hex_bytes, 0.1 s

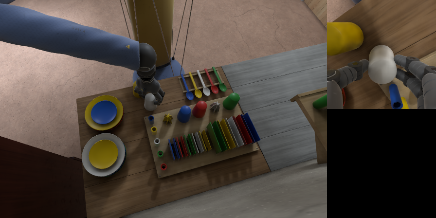R -62 848 427, 1 100 -1, 94 -1 -33, 47, tips 0 -35 176, 15 33 177, -15 36 178. Base. Camera 927, 1 92 39, 100 -1 0

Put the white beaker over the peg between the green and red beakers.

7FB813745800800800CA1800800800800800800800800800800800800
